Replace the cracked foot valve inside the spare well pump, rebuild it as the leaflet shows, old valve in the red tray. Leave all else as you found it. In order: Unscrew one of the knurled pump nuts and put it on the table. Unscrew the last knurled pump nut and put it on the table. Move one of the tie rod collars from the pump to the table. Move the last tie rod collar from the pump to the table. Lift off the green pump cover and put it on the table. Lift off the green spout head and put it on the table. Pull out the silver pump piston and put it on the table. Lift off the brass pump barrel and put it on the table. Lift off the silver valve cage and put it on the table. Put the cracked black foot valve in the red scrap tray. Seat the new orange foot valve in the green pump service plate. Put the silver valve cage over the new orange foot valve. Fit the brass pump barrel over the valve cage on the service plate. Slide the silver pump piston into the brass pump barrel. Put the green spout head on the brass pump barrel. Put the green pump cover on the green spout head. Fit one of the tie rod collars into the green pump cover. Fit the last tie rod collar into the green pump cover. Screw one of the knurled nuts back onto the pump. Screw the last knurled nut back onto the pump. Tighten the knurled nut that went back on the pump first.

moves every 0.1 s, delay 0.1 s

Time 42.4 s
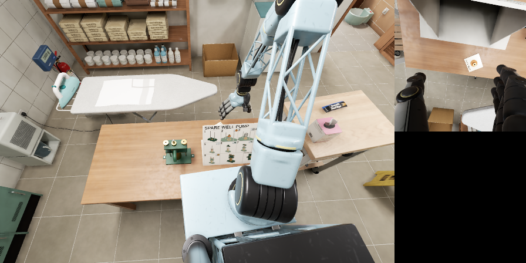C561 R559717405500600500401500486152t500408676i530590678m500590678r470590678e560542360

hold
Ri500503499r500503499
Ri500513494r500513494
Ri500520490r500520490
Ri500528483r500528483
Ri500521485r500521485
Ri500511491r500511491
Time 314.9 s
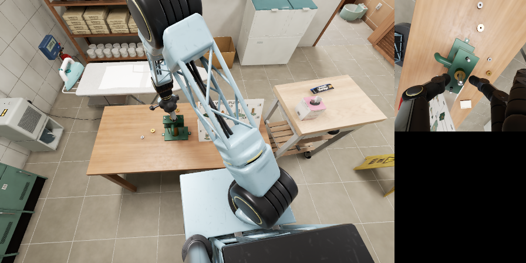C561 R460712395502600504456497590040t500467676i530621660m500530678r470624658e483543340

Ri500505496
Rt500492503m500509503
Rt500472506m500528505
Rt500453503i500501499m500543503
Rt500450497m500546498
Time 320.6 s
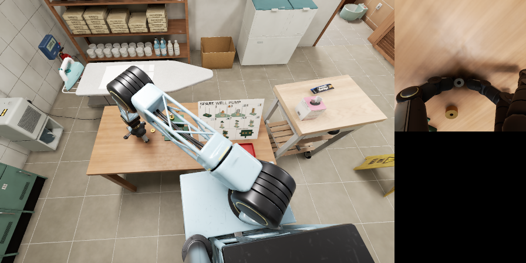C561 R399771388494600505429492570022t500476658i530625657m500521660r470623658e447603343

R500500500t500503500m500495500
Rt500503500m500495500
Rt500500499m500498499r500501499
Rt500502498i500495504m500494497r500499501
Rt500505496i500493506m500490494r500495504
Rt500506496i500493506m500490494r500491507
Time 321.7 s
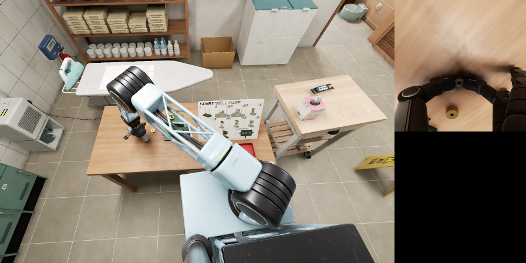C561 R400770388494600505429492570013t500479658i530611668m500515660r470608670e448600343

R508455502500501500500i500492505
R515451502500502500500i500492505r500501499
R523452504500505500500
R530455505499507499500
R536459505499508499500
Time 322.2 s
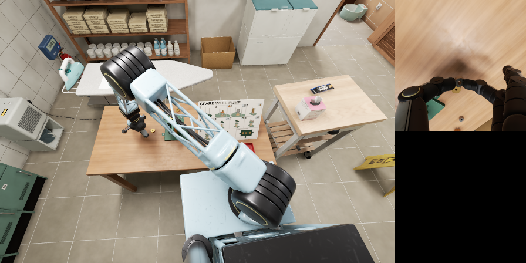C561 R407748389494600506433491573013t500479658i530600675m500515660r470604673e455578342

R538461505499508499500
R539462506499508499500
R539461507499508499500
R539462506499508499500
R539462505499508499500
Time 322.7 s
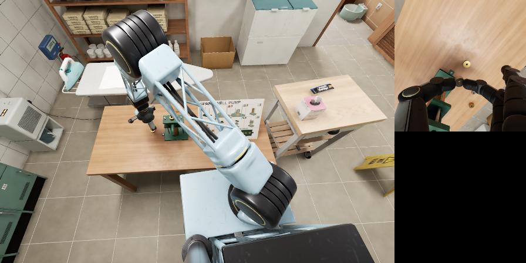C561 R426728392496600506444492582013t500479658i530599675m500515660r470604673e468557340

R539462505498508499500
R538464506499508499500
R534472506499507499500
R527482504499506499500
R516497502499504499500
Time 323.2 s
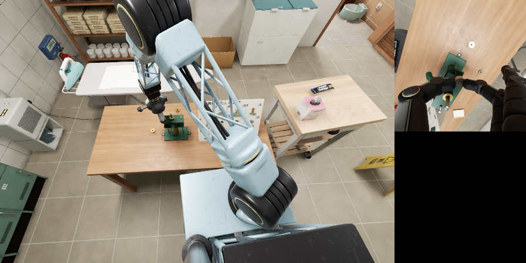C561 R445710395497600505455494589013t500479658i530599675m500515660r470603673e481543338

R508508502
R503511501
R501507501
hold
hold
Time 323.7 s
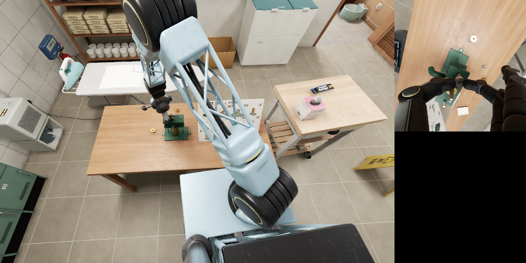C561 R448713395498600505457495590013t500479658i530599675m500515660r470603673e481545340

R500500500
hold
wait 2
R500501499505500502500
R500501499509500504500
R500501498509500504500
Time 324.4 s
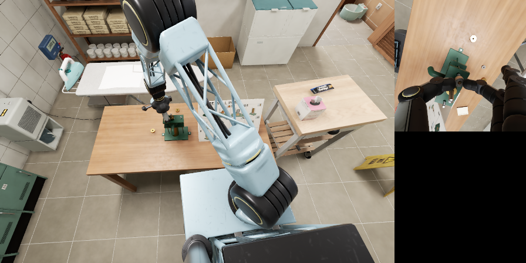C561 R448714395496600509457490590013t500479658i530599675m500515660r470603673e480544338

R500501499507500503500
R500502500505500502500
R500501499
hold
R500500500501500500500
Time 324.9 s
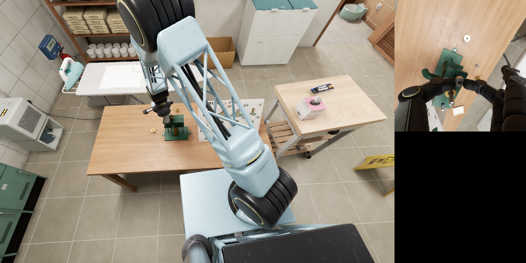C561 R448714395492598518458480589013t500479658i530599675m500515660r470603673e479543336

hold
hold
hold
R501500500
R501502500
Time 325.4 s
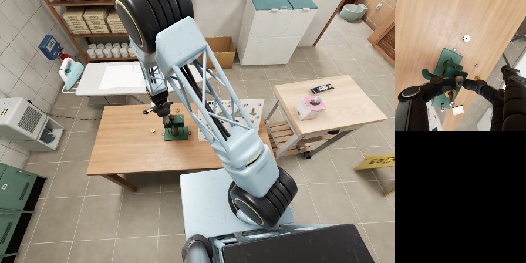C561 R448714395492598519458480588013t500479658i530599675m500515660r470603673e479543336

R501504500
R501506500
R500506501
R500506500
R501505500
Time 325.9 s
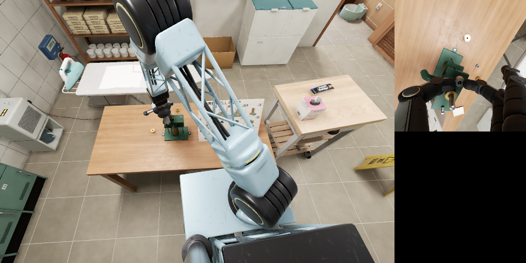C561 R448717395492598519458480588013t500479658i530599675m500515660r470603673e478545338

R501505500
R500505500
R500506500
R500506500t500508497m500488494r500504497
R500507500
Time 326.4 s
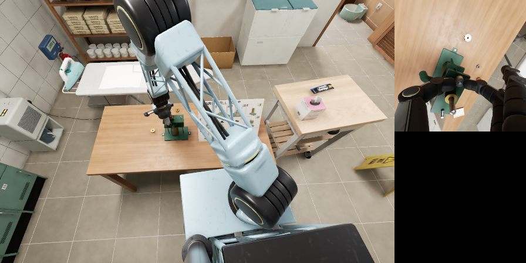C561 R448719395492598519458479588013t500479657i530599675m500516660r470603673e477546339

R500499501
hold
R500497500
hold
hold
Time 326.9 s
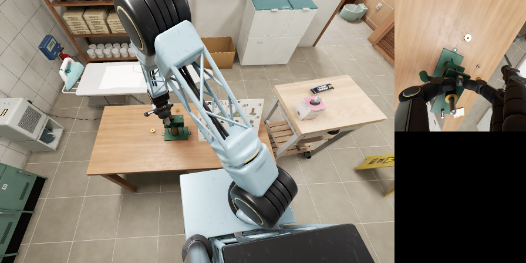C561 R448719395492598519458480588013t500479658i530599675m500515661r470601674e478546339

hold
R501499500
R501499499
R501498499
R501499499
R501501500
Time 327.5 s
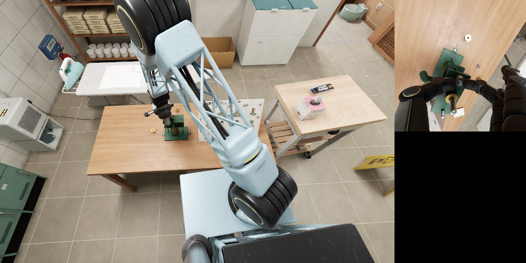C561 R448718395492598519458479588013t500479658i530599675m500515661r470601674e478546338

R501502500
hold
R500500500
R499501500
hold
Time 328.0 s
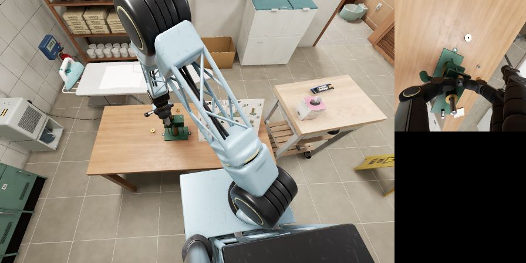C561 R448719395492598519458480588013t500480658i530599675m500516661r470601674e477546339

R499500501
R500499502
R501500502
R501503500
R501504499
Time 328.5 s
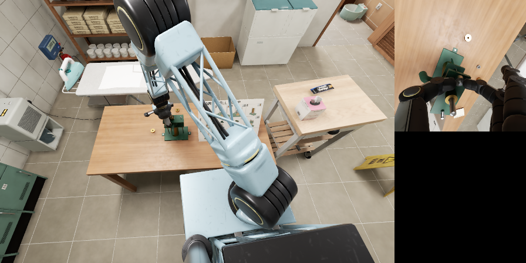C561 R448720395492598519458480588013t500479658i530599675m500515661r470601674e477547339

R500504499
hold
hold
R500501500t500505498m500490494r500505497
R501500500500499500500t500502499m500496498r500502499
Rt500499500m500501500r500501500
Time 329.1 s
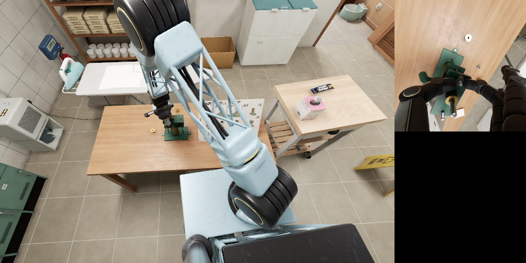C561 R448720395492598519458480588013t500480658i530599675m500516661r470602674e477547339

R500500500500499500500r500499500
Rt500498500
Rm500502500
Rt500496500i500505497m500505500r500505497
Rt500494500i500512493m500508500r500511493
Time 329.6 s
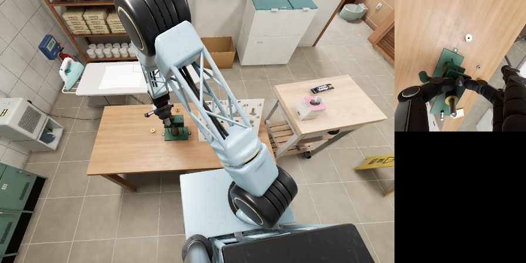C561 R448720395492598519457480588018t500478658i530600675m500518661r470602674e478547339

Rt500494500i500515491m500508499r500515490
Ri500515490m500505499r500515489
Ri500510492r500512490
R501497500t500498501i500507495r500508493
R501483500i500505496r500505496
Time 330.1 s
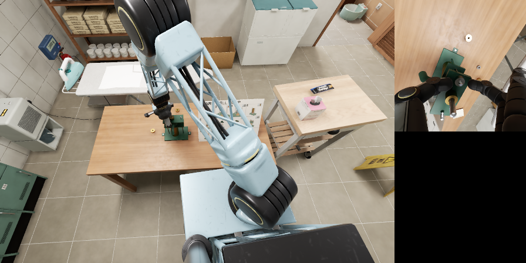C561 R448720395492598519457480588030t500472658i530617664m500526660r470621660e478547339

R500468500t500500501r500503497
R500461503t500501500i500505495
R500464510499499500500
R500475525498494499500i500503497r500501499
R499487538498489498500
